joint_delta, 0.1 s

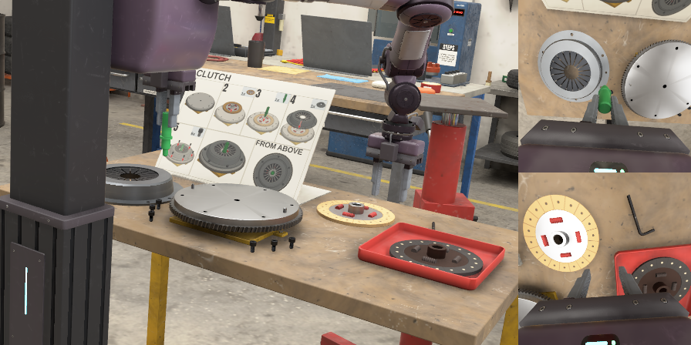R joints 88 46 -116 77 -62 5 -58, 527 -327 888, 0 0 -100, 0 -100 0, 52. L joints 105 38 -118 131 -68 -3 -1, 331 132 987, 0 0 -100, 0 -100 0, 21. Torso joints 820. Base. Camera -941 -891 1296, 83 50 -24, 54 -84 9

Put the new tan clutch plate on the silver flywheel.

R485410518432487514527500 L500501500500500500499479 B500500500
